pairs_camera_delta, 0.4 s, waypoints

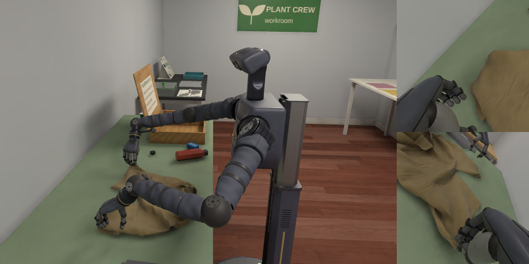R -348 171 1733, -2 96 28, -12 28 -95, 0, tips 15 47 121, 22 56 125, 4 54 124, -13 51 121, -28 52 109. L -318 346 1189, -5 94 34, 96 14 -25, 50, tips 15 -15 125, 21 -79 125, 4 -79 125, -12 -80 121, -27 -82 110. Base. Camera 1588, 2 -94 -33

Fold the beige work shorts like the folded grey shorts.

R: position x=+0 y=+0 z=+1 thumb thumb_x=+2 thumb_y=+14 thumb_z=-7 index index_x=-2 index_y=-13 index_z=-6 middle middle_x=+0 middle_y=-5 middle_z=-2 ring ring_x=+0 ring_y=+0 ring_z=+0 little little_x=+0 little_y=+0 little_z=+0 | L: position x=-7 y=+31 z=+20 rotation rx=+0.2 ry=-0.2 rz=+0.4 grip=-1 thumb thumb_x=+0 thumb_y=+0 thumb_z=+0 index index_x=+0 index_y=+0 index_z=+0 middle middle_x=+0 middle_y=+0 middle_z=+0 ring ring_x=+0 ring_y=+0 ring_z=+0 | base forward=+0 left=+0 turn_left=+0.0
